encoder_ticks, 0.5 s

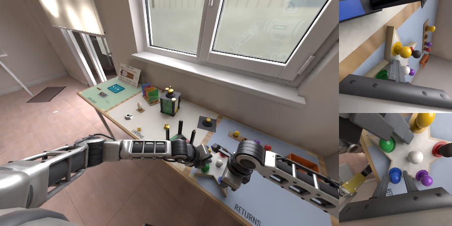R joints 37 47 -66 121 51 -92 2, 316 -169 49, 1 0 -100, 90 -43 1, 41. L joints 43 19 -83 95 -145 39 -80, 390 -111 39, 28 -67 -69, 21 -66 73, 0. Torso joints 456. Base. Camera 120 18 555, 72 15 -68, 21 -98 0
2465,2582,1292,3428,2630,1005,2067,41,2538,2265,1103,3134,402,2493,1139,0,456,0,0,2048

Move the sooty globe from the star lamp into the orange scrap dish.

2531,2576,1338,3420,2711,945,2046,41,2535,2255,1094,3111,403,2496,1135,0,455,0,0,2048
